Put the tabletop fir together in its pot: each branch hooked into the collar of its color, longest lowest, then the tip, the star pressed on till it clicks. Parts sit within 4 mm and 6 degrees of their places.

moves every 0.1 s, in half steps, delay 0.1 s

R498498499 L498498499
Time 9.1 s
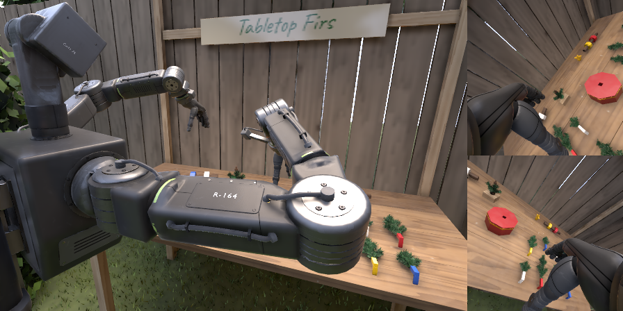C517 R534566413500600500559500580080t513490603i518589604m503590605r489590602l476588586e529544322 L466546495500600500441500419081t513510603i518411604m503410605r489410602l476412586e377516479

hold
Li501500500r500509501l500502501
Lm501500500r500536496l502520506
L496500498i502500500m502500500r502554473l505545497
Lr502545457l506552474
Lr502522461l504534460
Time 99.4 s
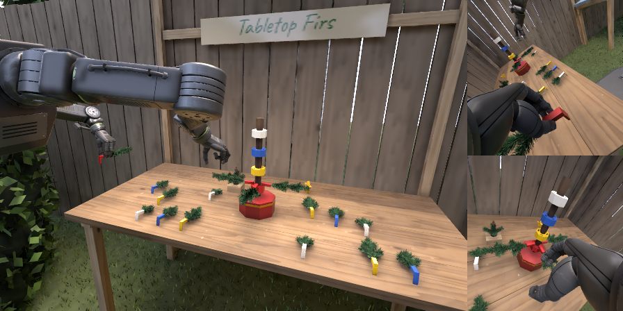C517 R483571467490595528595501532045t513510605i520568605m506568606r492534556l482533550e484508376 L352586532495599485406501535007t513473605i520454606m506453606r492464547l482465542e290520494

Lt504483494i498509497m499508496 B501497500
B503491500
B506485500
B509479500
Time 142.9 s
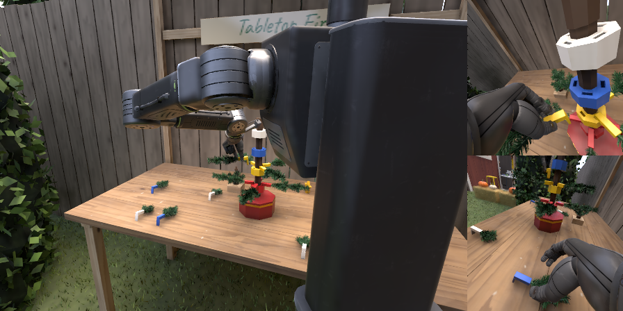C517 R605616480481586453408500538045t513511604i520568605m505568605r492534555l482533550e652535437 L507575488526596512542500409007t514475605i522458606m506454605r492464547l482465543e442522422

R501500498 L504504500
hold
R501498498500500500500
hold
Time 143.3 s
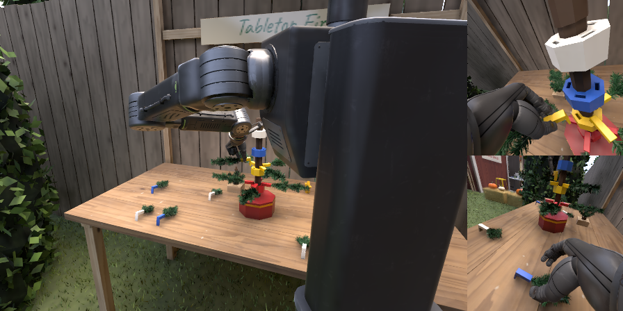C517 R606616480483586452406500535045t513511604i520568605m505568605r492534555l482533550e651535437 L509576488526596513543500410007t514475605i522458606m506454605r492464547l482465543e443523422

hold
hold
L499498497
hold
R496498498 L496498498
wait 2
L499498497
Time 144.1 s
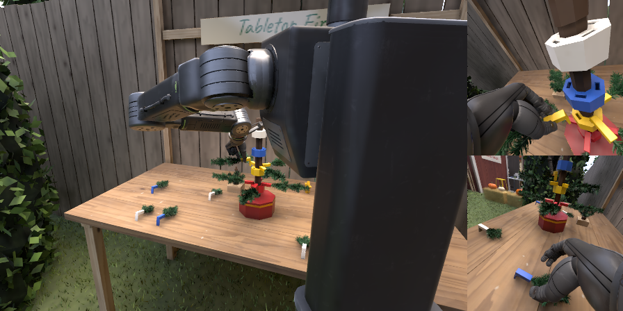C517 R605616480482586452406500535045t513511604i520568605m505568605r492534555l482533550e651536437 L508576489526596513543500410007t514475605i522458606m506454605r492464547l482465543e443523422

hold
hold
R493512491t500505500i500495500m500495500 L512496503498490506500
R485528483500498500500e484512507 L523496507496482509500e541492543
R479542478t500505500i500495500m500495500 L534496512495474513500e560476564
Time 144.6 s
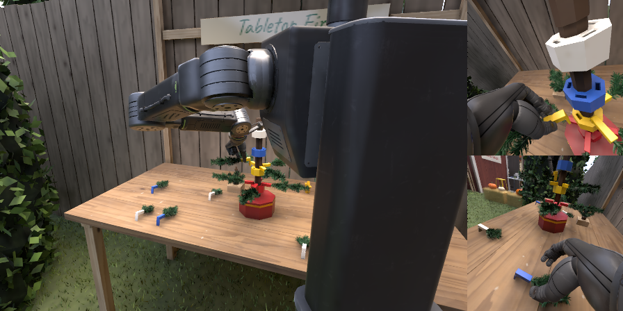C517 R605617479482586452406500535041t513513604i520566605m505566605r492534555l482533550e650536437 L509575489525596513545500411007t514475605i522458606m506454605r492464547l482465543e445523424

R478548476501498498500t500504500i500495500m500495500 L536498513494474515500e568438576
R480548475501498498500t500504500i500495500m500495500 L526500511497480514500e557436562
R485544474t500504500i500495500m500495500 L511504505e539446542
R488536476t500504500i500495500m500495500 L502512501t506479493i494512495m499507496e521470522
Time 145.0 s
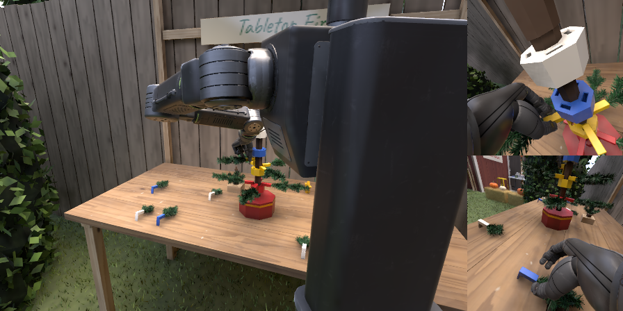C517 R602625476483586452406501534029t513518604i520560605m505560605r492534555l482533550e647540438 L514576491517598513555501417007t514475605i522457606m506454605r492464547l482465543e453515434

R490528481t500504500i500495500m500495500 L496520498e515480515
R495518485t500504500i500495500m500495500 L497526497e511494509
R497508492t500504500i500495500m500495500 L499532497t504479493i499511496m500504498e513494510
Rt500505500i500495500m500495500 L501536498t501479493m500502499e515494511
